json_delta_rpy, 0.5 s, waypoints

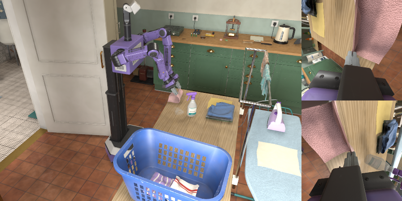R 496 -1 892, 60 0 -80, 80 0 60, 2. L 489 146 879, 60 0 -80, -80 0 -60, 3. Base. Camera 949 -1912 2032, -29 80 -53, 94 34 -1

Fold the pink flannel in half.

{"right": {"position": {"x": -41.7, "y": 0.3, "z": -25.3}, "rotation": {"roll": 0.2, "pitch": -13.3, "yaw": 0.1}, "grip": 0.00}, "left": {"position": {"x": -33.4, "y": 0.4, "z": -21.1}, "rotation": {"roll": 0.0, "pitch": -13.3, "yaw": -0.2}, "grip": 0.02}}
